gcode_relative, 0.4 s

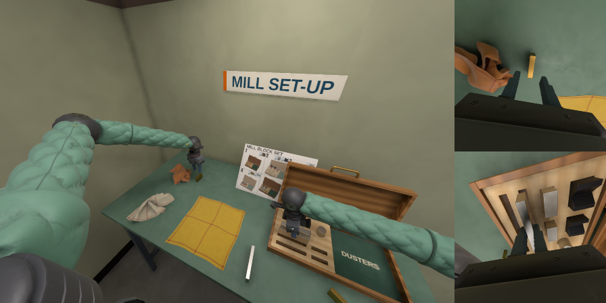R 606 -97 941, 0 -23 -97, 100 -4 1, 14. L 812 525 953, 0 0 -100, -22 -98 0, 41. Base. Head 22 32. Camera 149 37 1609, 78 32 -54, 37 -93 0

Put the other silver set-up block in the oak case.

T1 G91 G1 X0.3 Y-0.5 Z-4.8 A0.0 B0.0 C0.0 S6.9
T2 G91 G1 X0.2 Y-0.6 Z0.5
